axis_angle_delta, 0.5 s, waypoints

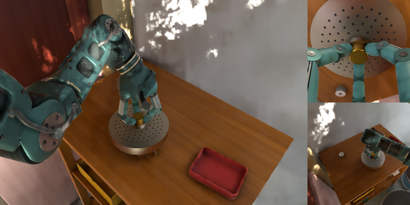R 474 104 113, -1 0 -100, -42 91 0, 25, tips 0 -21 151, 18 10 151, -18 10 151. Camera 152 -213 583, 57 46 -68, 64 -77 0

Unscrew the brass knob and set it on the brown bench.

position: 0.0 -0.1 0.0; rotation: 0.01 0.00 1.00 51.2; gripper: 1.0; thumb: 0.0 1.2 -0.5; index: -1.5 -0.9 -0.8; middle: 1.5 -0.9 -0.8
